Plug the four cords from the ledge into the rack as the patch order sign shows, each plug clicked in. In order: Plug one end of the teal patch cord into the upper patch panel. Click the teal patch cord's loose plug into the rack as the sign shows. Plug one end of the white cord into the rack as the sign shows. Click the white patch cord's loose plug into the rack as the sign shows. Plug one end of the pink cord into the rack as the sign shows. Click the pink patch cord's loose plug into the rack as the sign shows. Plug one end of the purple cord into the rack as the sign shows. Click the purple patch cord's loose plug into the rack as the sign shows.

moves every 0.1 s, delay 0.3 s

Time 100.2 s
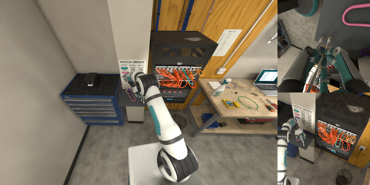C547 R508681413548587487550485585017t500484646i515495646m510513647r490513647l485495647e512576339

R509495502503521507500
R508495502503521506500
R507495502504521506500
R506495501505522505500
R505495499505521505500
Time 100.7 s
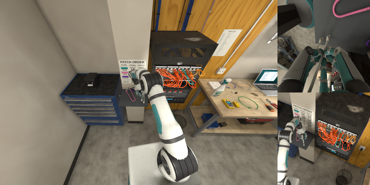C547 R511679414534592479574487566017t500484646i515495646m510513647r490513647l485495647e518576340

R504495498505520505500
R502493498506517506500
R500493496507512506500
R499493495507506505500
R499495496506502503500
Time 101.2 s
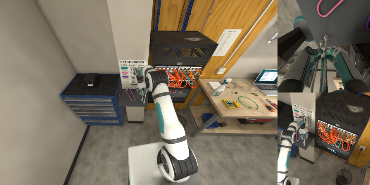C547 R512678414516596478595491531017t500484646i515495646m510513647r490513647l485495647e524572340

R500497498504501502500
hold
hold
hold
Rt500501501m499499500r501498500l502501500
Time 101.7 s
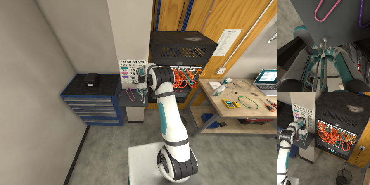C547 R511675414508599487597495522017t500484646i515495646m510513647r490513647l485495647e527564335

Rt500505500i496501500m497496500r503496500l505502499
Rr503496500l506502500
Rt500506500m496496500r503495500l506502500
Rt500505500i495502500m496495500r503495500l505502500
Rt500506499i495502500m496495499r504494500l508503501
Rt500507499i494502500m495493501r505493501l509503500
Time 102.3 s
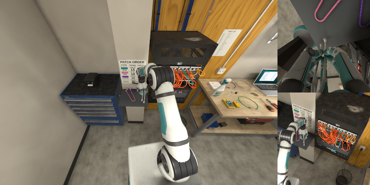C547 R511675413508599486597495522010t500487647i513496647m508511647r492511647l488496647e527564335

Rt500508498i492502501m495492500r506491499l510503498
Rt500509498i491502500m494491498l510503496
Rt500510498i491503499r506490496
Rt500517491i480506488m486480487r515479487l524507487
Rt500528480i460512471m475464470r526463469l542512470
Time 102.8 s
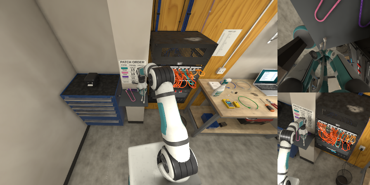C547 R511675414508599486597495522005t500490649i510497649m506508651r494509652l490497652e527564335

R501500498t500537467i448515450m467452447r534452447l554514448
R501496497l553515449
R501490496
R503483494500500501500t500537468i447516450m467454448
R506478490499501502500
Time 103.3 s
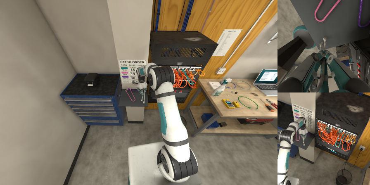C547 R511675414508599487597495522002t500493649i509499651m505509652r495509652l492498651e527564335

R519479481497506507500
R532481473495512514500
R543480466494518520500
R548478463495521524500
R549473464498524527500
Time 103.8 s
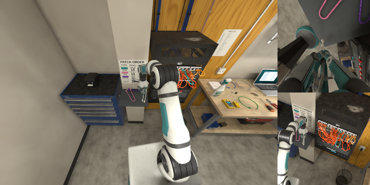C547 R515667409503599484598500518002t500493649i508498651m506508652r495509652l492498651e531557329

R547469466501525528500
R546465471505526528500
R546463477508527526500
R547462482511527524500
R547461485513527521500
